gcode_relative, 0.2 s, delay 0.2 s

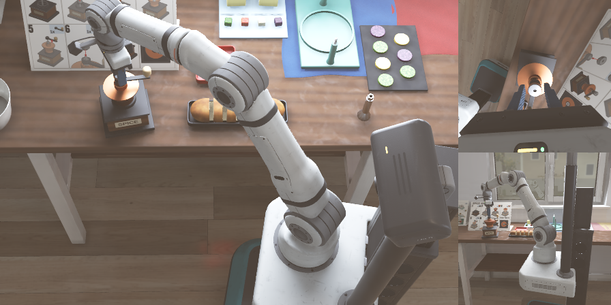R 591 -283 190, 0 0 -100, 61 -79 0, 38. Base. Camera 186 652 1533, 6 -49 -87, -99 -16 2

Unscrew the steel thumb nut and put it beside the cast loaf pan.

G91 G1 X0.0 Y0.0 Z0.0 A0.0 B0.0 C0.0 S0.3
